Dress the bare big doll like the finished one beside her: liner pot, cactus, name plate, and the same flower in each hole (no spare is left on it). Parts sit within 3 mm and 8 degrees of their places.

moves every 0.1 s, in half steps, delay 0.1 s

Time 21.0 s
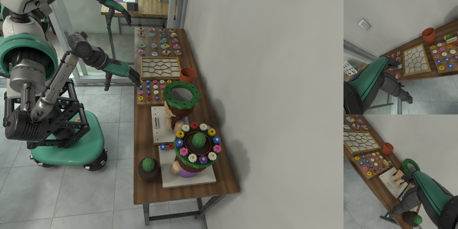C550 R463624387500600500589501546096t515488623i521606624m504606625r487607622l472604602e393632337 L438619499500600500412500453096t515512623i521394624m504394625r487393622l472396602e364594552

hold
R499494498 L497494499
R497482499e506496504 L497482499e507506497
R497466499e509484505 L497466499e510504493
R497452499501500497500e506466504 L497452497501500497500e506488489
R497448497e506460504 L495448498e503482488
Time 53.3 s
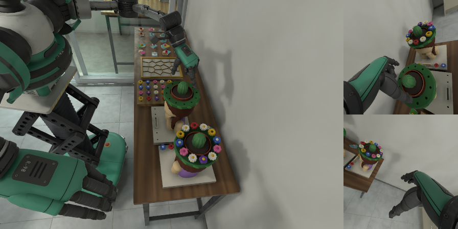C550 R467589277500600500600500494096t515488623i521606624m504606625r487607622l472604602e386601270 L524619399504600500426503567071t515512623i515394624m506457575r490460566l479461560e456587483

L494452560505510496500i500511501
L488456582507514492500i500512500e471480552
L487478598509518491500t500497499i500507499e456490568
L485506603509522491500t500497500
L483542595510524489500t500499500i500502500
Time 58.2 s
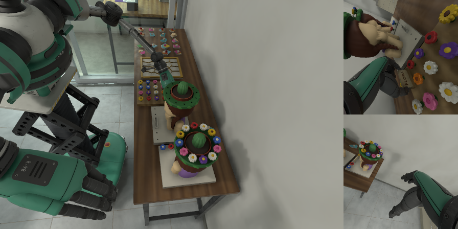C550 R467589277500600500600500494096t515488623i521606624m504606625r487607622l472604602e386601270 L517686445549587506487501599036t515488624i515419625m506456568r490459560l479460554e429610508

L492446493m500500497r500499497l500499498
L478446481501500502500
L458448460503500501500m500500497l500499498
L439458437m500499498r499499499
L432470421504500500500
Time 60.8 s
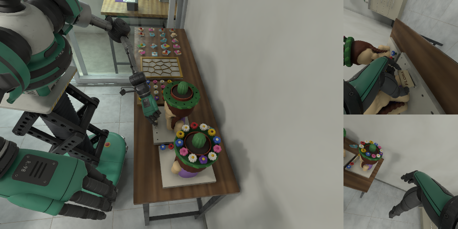C550 R467589277500600500600500494096t515488623i521606624m504606625r487607622l472604602e386601270 L497684395547587513487492599036t515488624i515419625m506455563r490458557l478459551e441622488

L501506502495500498500
L500506504491498500500
L498506505491500500500
L499508507491500500500
L500506504493500499500
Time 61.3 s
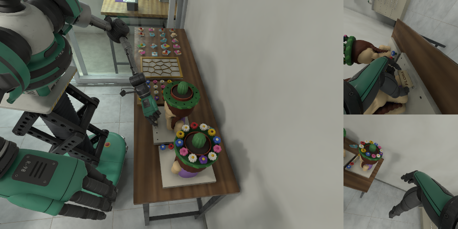C550 R467589277500600500600500494096t515488623i521606624m504606625r487607622l472604602e386601270 L497686395547588509487497599036t515488624i515419625m506455563r490458557l478459551e439623490

L501504502
hold
hold
hold
Lt500492500i501508500
Lt500499500i500501500
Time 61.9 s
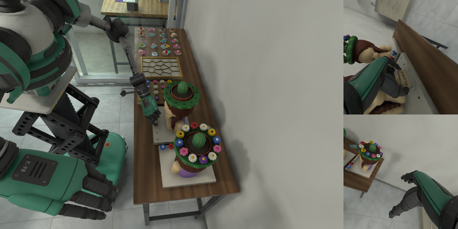C550 R467589277500600500600500494096t515488623i521606624m504606625r487607622l472604602e386601270 L497687396548588506487500599037t515489624i515418625m506455563r490458557l478459551e438623491

Lt500501500i500499500
Lt500501500i500498500
Lt500502500i500498500
Lt500503500i500498500
Lt500507500i500494500m500501504r500502502l500500502
Lm500500506r500502506l500501503
Lt500503500m500500506l500502506
Lm500500506
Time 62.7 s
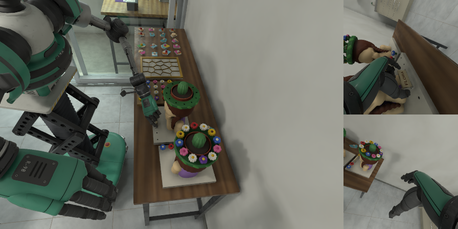C550 R467589277500600500600500494096t515488623i521606624m504606625r487607622l472604602e386601270 L497687396548588506487500599048t515497624i515411625m506456568r490460560l478460554e438623490

L497490499m500501505r500500502l500500503
L494476501r500500502l501500502
L491466500m500500502r500500502
L491466500r500500502
L493474499r500500502l500500501
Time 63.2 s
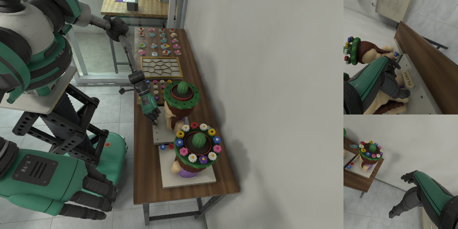C550 R467589277500600500600500494096t515488623i521606624m504606625r487607622l472604602e386601270 L496682395548587506487500599048t515497624i515410625m506457574r490460564l479461558e438622492

L497486499l500500501
hold
hold
hold
L489490516500494504500t500494500i500505500
L478480534498488510500t500489500i500511500
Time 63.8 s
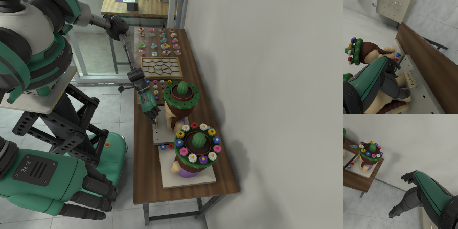C550 R467589277500600500600500494096t515488623i521606624m504606625r487607622l472604602e386601270 L495680395548588506487500599048t515497624i515410625m506456574r490460566l478461559e438621492

L472474554496480515500t500488500i500511500
L473476567496474520500t500489500i501511500
L479482571495470524500t500492500i500505500
L488488571494470525500t500498500i500505500
L496496570491470524500t500498500
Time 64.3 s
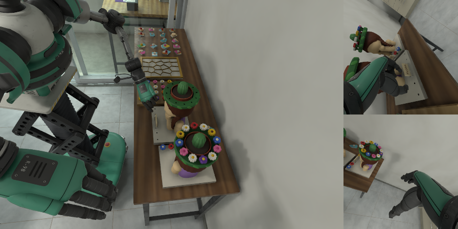C550 R467589277500600500600500494096t515488623i521606624m504606625r487607622l472604602e386601270 L488675409534594511469500595026t515481624i515425626m506456574r490460566l478461559e431616503

L503502571488470523500i500503500
L512510571488470523500t501493499i501508499m500500498r500500498l500500499
L520516570488470523500t500499500i500502500m500500501r500499500l501500500
L528524568487470521500i500499500m500500501r500500501
L535530563486472517500r500500501l500500501
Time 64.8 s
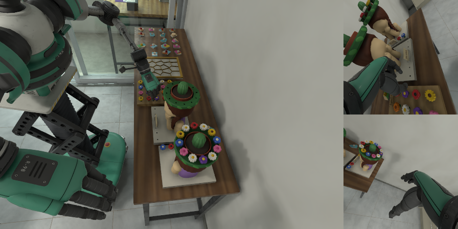C550 R467589277500600500600500494096t515488623i521606624m504606625r487607622l472604602e386601270 L489676427511599507445500584018t516477624i516431625m506457573r490460565l479461559e424610511

L534530552489478514500
L527526536493486510500
L514514518497492503500
hold
L500500500
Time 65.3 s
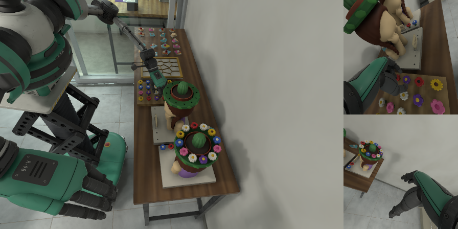C550 R467589277500600500600500494096t515488623i521606624m504606625r487607622l472604602e386601270 L496683438499600500432500573022t515479624i515428625m506457574r490460566l478461560e422610512

hold
L500502500e504494500
L500514500
L500528500
L499536498
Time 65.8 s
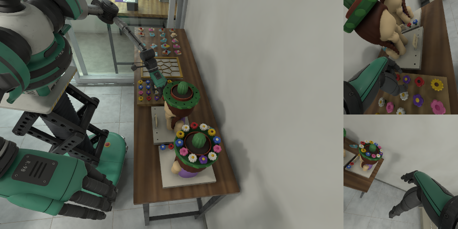C550 R467589277500600500600500494096t515488623i521606624m504606625r487607622l472604602e386601270 L496684438500600500431500573022t515479624i515428625m506457574r490460566l478461560e423609512

L500532500
L500520500
L499508498
hold
hold
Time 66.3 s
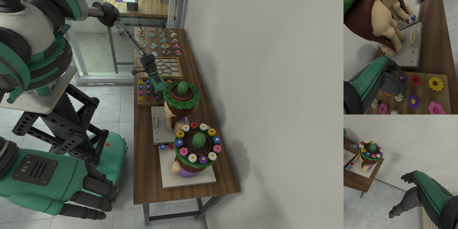C550 R467589277500600500600500494096t515488623i521606624m504606625r487607622l472604602e386601270 L496690437500600500432500573022t515479624i515428625m506457574r490460566l478461560e424612510

L501500502498498501500t500496500i500503500
L501500502498496501500t500494500i500505500
L500500500500496500500
L500498500502496499500t500495500i500505500
L500498500500494500500t500496500i500505500
L500496500t500496499i500505499m500500499r500500499l501500499
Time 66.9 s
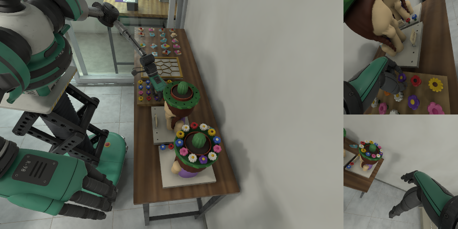C550 R467589277500600500600500494096t515488623i521606624m504606625r487607622l472604602e386601270 L496690437500600499430500571014t515473625i516433626m506457574r490460566l478461560e423612510

L499482498t500491497i501509497m500500497r500500497l501500497
L500466500t501486496i502513496
L499456498500498500500m500500497r500500497l501500497
L499454492t501486496i502513496m500500497r500500497l501500497
L500458476500498500500i501513496m500500497
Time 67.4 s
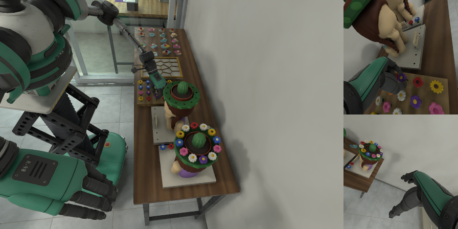C550 R467589277500600500600500494096t515488623i521606624m504606625r487607622l472604602e386601270 L496685437500600499428501569011t515471624i516435625m506456571r490460563l479461557e422610512

L500468456500498500500m500500497r500500497l500500498
L496494436501496502500
L493518431m500500497r500499497l500500498
L492528442500498500500
L494526461m500500497r500499498l500499498
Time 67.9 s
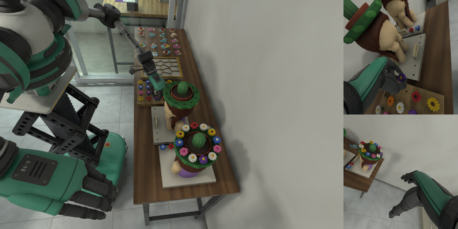C550 R467589277500600500600500494096t515488623i521606624m504606625r487607622l472604602e386601270 L495680426499600499426500567010t515471624i515435625m506456567r490460559l479461554e427614507

L496516482
hold
Lm500499498r500499499l500499499
hold
hold
L500502500r499499499l500499500
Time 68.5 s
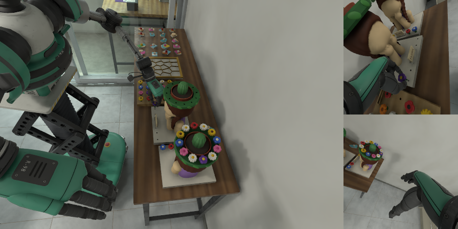C550 R467589277500600500600500494096t515488623i521606624m504606625r487607622l472604602e386601270 L495684421500600499426500567011t515471624i515435625m506455563r490458557l478459551e428617504

L498506501502498499500
L498510501
L498510501
L500510500
L500510500
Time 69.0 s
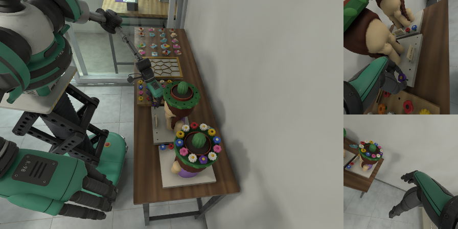C550 R467589277500600500600500494096t515488623i521606624m504606625r487607622l472604602e386601270 L494686421500600500425500566011t515471624i515435625m506455562r490458556l478458551e428618504

L500512500
L500510500
L500510500
L500510500
L500510500
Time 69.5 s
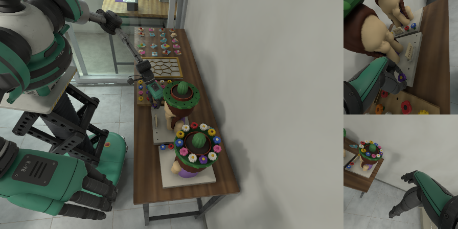C550 R467589277500600500600500494096t515488623i521606624m504606625r487607622l472604602e386601270 L494689421500600500425500566011t515471624i515435625m506455562r490458556l478458551e428619503

L500510500t500487496r500499500
hold
hold
hold
L500500500500498500500t500490498i502510498e503494503
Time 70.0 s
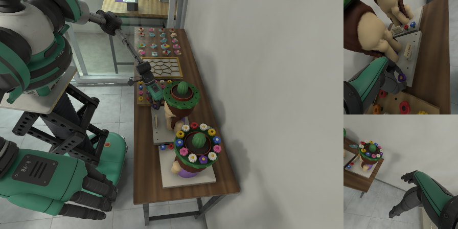C550 R467589277500600500600500494096t515488623i521606624m504606625r487607622l472604602e386601270 L494690421500600500425500566011t515471624i515435625m506455562r490457556l478458551e428620503

L500500500500496500500t500497499i501503499
L500498500500496500500t500501500i500499500
L500496500500496500500t500501500
L499482503500496500500t500502500i499498500
L495468504502496499500t500502500i500498500
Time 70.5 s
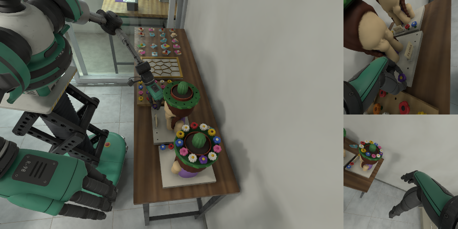C550 R467589277500600500600500494096t515488623i521606624m504606625r487607622l472604602e386601270 L494690421500600500423500564014t515473624i515433625m506455562r490457556l478458551e428619503

L481452511507496492500t500504500i500496500
L463450521516494486500m500501503r500502502l500501502
L444462532523490483500t500503500m500501506r500502504
L434482538525488482500i500499500m500500507r500502507l501502505
L429502538526488484500i500499500m500500506l501501503
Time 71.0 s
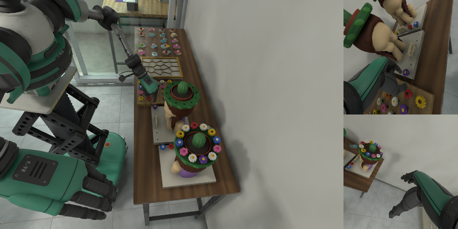C550 R467589277500600500600500494096t515488623i521606624m504606625r487607622l472604602e386601270 L486680426509599512419500559020t515477624i515429625m506456567r490459559l478459553e423616508

L435514536524488485500t500501500m500500502
L449518527517490490500m500500502r500500502l501501503
L462516519512494492500m500500502r500500502
L481510511r500500502
Lm500500502l500500502
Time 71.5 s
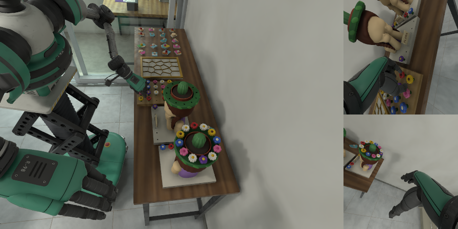C550 R467589277500600500600500494096t515488623i521606624m504606625r487607622l472604602e386601270 L473682434518594528415501553021t514478624i515428625m506456572r490460565l479461558e415616512

Lm500500502r500500501
hold
L500504500
L497516499
L497530499
L499536498
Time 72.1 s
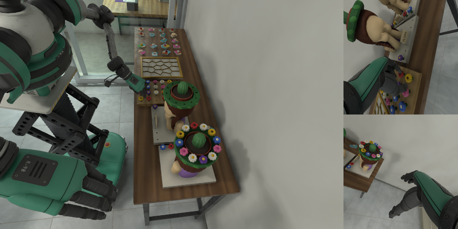C550 R467589277500600500600500494096t515488623i521606624m504606625r487607622l472604602e386601270 L473684434518594528415501552021t514478624i515428625m507457574r490460566l479461560e415617512

L499532498
L500520500
hold
hold
hold
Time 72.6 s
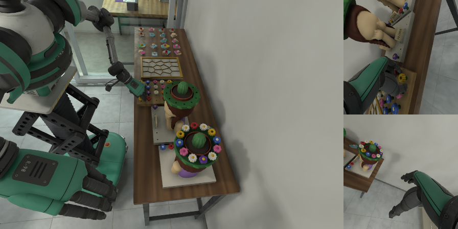C550 R467589277500600500600500494096t515488623i521606624m504606625r487607622l472604602e386601270 L473690434518594528415500553021t514478624i515428625m507457574r490460566l479461560e414620510

L500498500500502500500t500496500i500505500
L500500500500504500500
L500500500500506500500i500505500
Lt500497500i500505500
L500498500500504500500t500497500i500505500
L500496500500506500500
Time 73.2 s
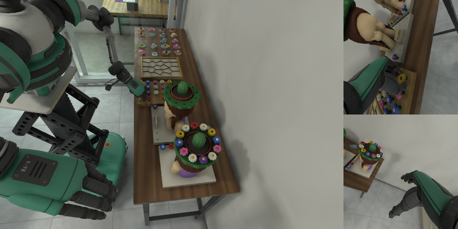C550 R467589277500600500600500494096t515488623i521606624m504606625r487607622l472604602e386601270 L473690434519594528417500555014t515474624i515434626m507457574r490460566l479461560e414619511

L500482500t501498500i501504499e506484508
L500462500t501492498i501509497m500500498r500500498l500500498
L503446497t501487497i502513496m500500497r500500497l501500497
L510438487500498500500t501486496m500500497r500500497
L528440464500496500500t501485496i502513496m500500497r500500497l501499497
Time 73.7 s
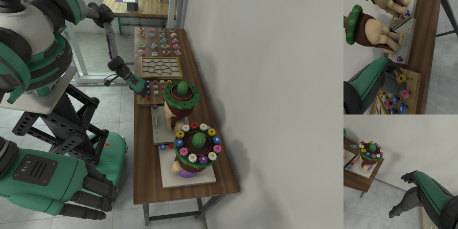C550 R467589277500600500600500494096t515488623i521606624m504606625r487607622l472604602e386601270 L473682434520594527418501557012t515473624i515436625m507456572r490460564l479461557e415616513

L547448439500496500500m500500497r500500497
L562472424501496502500m500500497r500500497l500500498
L570496421501496502500m500500497r500500497l500500498
L568524428500496500500e557538422
L562542442499496498500m500500497r500499497l500499498
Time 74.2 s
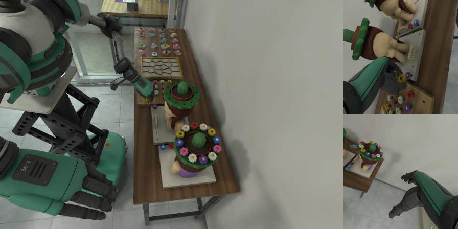C550 R467589277500600500600500494096t515488623i521606624m504606625r487607622l472604602e386601270 L487675417518594528416499554011t514473624i515436625m507456567r490460560l479460554e428623500

L547546464
L529540481m500500497r500499498l500499498
L513524494
hold
Lt502486496m500499499r500499499l500499499
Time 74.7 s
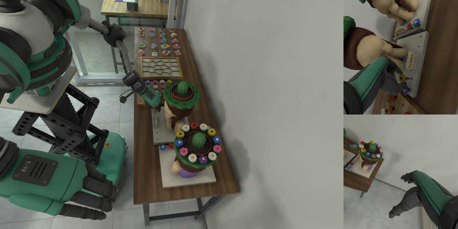C550 R467589277500600500600500494096t515488623i521606624m504606625r487607622l472604602e386601270 L496684410518594528415500553011t514473624i515436625m507456563r490459557l478459551e434629489

hold
L500502500
L500504500
L501508502
L501510502
L499510503
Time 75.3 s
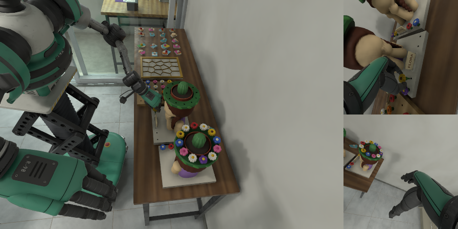C550 R467589277500600500600500494096t515488623i521606624m504606625r487607622l472604602e386601270 L496685410518594528415500553012t515473624i515436625m507455563r490458556l478458551e434629489

L498510501
L500510500
L499510498
L500510500
L500510500
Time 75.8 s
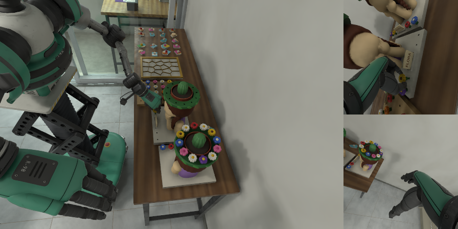C550 R467589277500600500600500494096t515488623i521606624m504606625r487607622l472604602e386601270 L496687411518594528415500553012t515473624i515436625m507455563r490458556l478458551e433630488

L500510500
L500510500
L499510503
L498506501
hold
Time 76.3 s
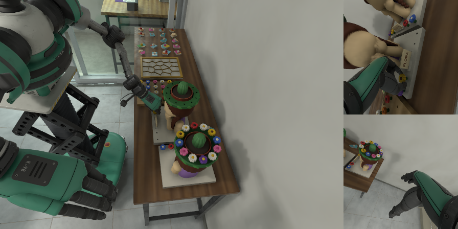C550 R467589277500600500600500494096t515488623i521606624m504606625r487607622l472604602e386601270 L496690411518594528415500553012t515472624i515436625m507455563r490458556l478458551e433631488

hold
L500500500
L500500500500498500500t501490498i501510498r500499500
Lt500497499i500503499
L500500500500496500500t500501500i500499500r500501500
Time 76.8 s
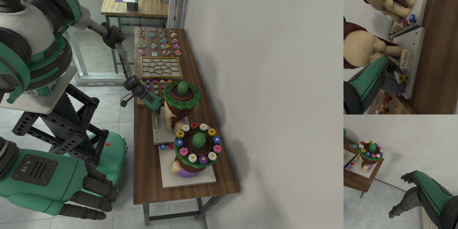C550 R467589277500600500600500494096t515488623i521606624m504606625r487607622l472604602e386601270 L496690411518594528415501553012t515472624i515436625m507455563r490458556l478458551e433631487

L500500500500494500500t500501500r500501500
L500498500t500502500i500499500
L499484503500498500500t500502500i500498500
L496470506498498501500t500504500i500495500m500500502r500500501l500501501
L485458520495500504500i500495500m500501506r500502503l501503503
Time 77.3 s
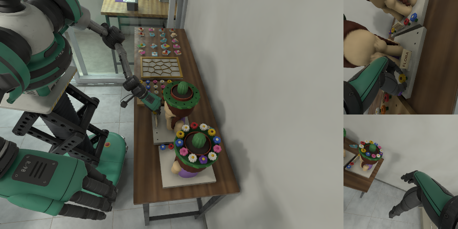C550 R467589277500600500600500494096t515488623i521606624m504606625r487607622l472604602e386601270 L496690411517594529413500550016t514475624i515433625m507455563r490458556l478458550e433631487

L470456540492502506500t501503500r500501506l500501504
L459454564486502508500m499500506r500501504l500501503e464452582
L452458583483502510500i500499500m499500506r500500503l500501505e449434597
L456466597481502511500m500500502r500500502l501501504
L462480605480502513500m500500502l501500504
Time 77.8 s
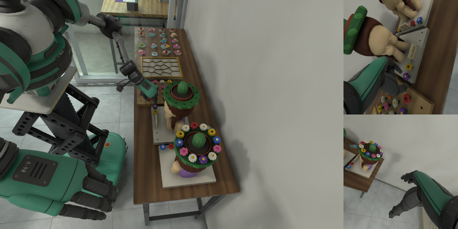C550 R467589277499600500600500494096t515488623i521606624m504606625r487607622l472604602e386601270 L488679422512597520414501551021t515478624i515428625m506456571r491460562l478461555e426622503

L470494610480502513500m500500502r500500502
L480506612482502513500r500500502
L491520607485502511500
L500526598486500508500r499500502
L506528576490500507500
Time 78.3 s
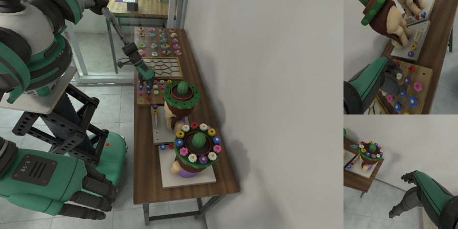C550 R467589277500600500600500494096t515488623i521606624m504606625r487607622l472604602e386601270 L480678449503600504415500553022t515479624i515427625m506457574r491460565l479461559e408600521

L508522551
L505512526498500501500
L501504508
hold
hold
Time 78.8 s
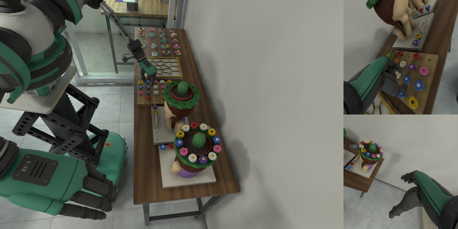C550 R467589277500600500600500494096t515488623i521606624m504606625r487607622l472604602e386601270 L482683460500600499415500553022t515479624i515427625m506457574r490460566l479461559e405595523

L499516498
L499530498
L499538498
L500532500
L500520500
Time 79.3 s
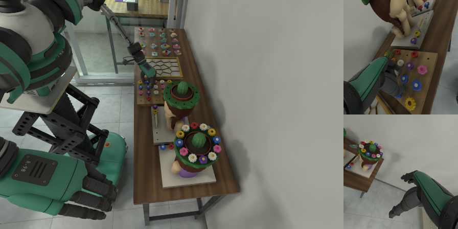C550 R467589277500600500600500494096t515488623i521606624m504606625r487607622l472604602e386601270 L481688460500600499415500553022t515479624i515427625m506457574r490460566l479461559e406598522

L500508500
hold
hold
L500500500500502500500t500499501i500503500
L500500500500504500500t500493501i500505500
